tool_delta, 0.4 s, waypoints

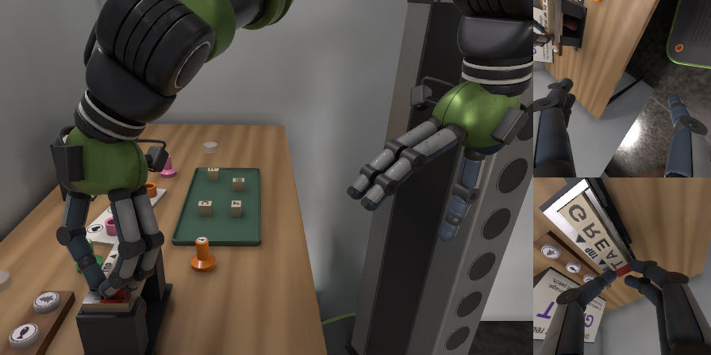R -151 265 303, 3 94 -33, 92 -15 -36, 12, tips 0 -16 145, 12 17 146, -12 10 145. L 160 213 355, -47 86 -20, 79 51 34, 126, tips 0 75 145, 12 -74 147, -12 -74 147. Base. Camera 370, 1 44 90, 100 -2 0

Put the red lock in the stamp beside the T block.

R500500500500500500505t500497500i500503500m500503500 L500500500 B500500500
